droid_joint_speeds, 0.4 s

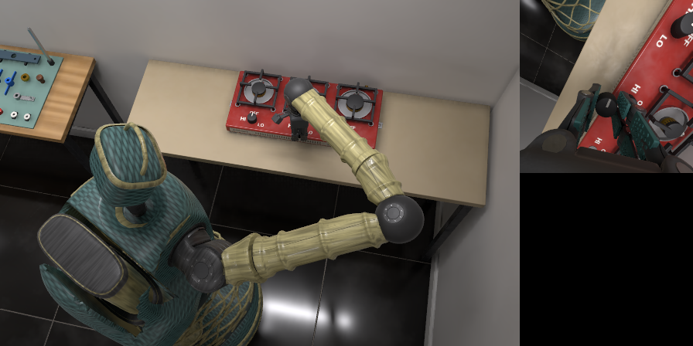R joints 122 44 68 122 -70 -79 -59, 593 -117 942, 0 0 -100, 75 66 0, 30. Torso joints 505. Base. Camera -60 -636 2482, 27 31 -91, 63 -77 -8

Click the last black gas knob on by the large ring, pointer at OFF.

[0.13, 0.09, -0.27, -0.30, 0.04, 0.02, 1.55, 1.00, 0.002, 0.000, 0.000, 0.000]
